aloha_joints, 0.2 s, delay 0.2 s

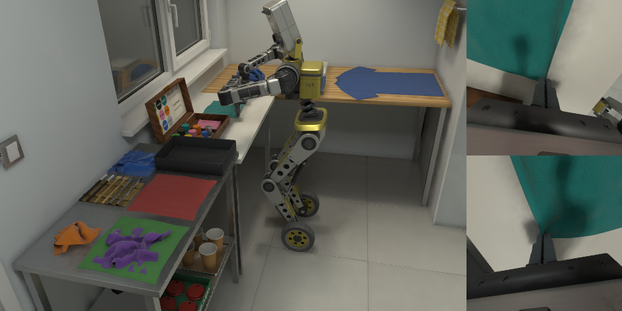R joints 82 63 -95 119 80 -80 -32, 375 -252 28, 0 0 -100, 100 -3 0, 2. L joints 77 14 -91 103 77 -89 3, 362 -11 27, 1 0 -100, -100 -8 -1, 2. Torso joints 358. Base. Camera -242 2148 959, 25 -84 -48, -96 -26 -5
[1.346, 0.251, -1.583, 1.799, 1.336, -1.552, 0.059, 0.02, 1.425, 1.099, -1.665, 2.070, 1.401, -1.404, -0.555, 0.02, 0.358, 0.000, 0.000, 0.000]

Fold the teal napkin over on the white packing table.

[1.341, 0.270, -1.624, 1.960, 1.319, -1.553, 0.166, 0.03, 1.391, 1.192, -1.682, 2.264, 1.339, -1.409, -0.460, 0.02, 0.357, 0.000, 0.000, 0.000]
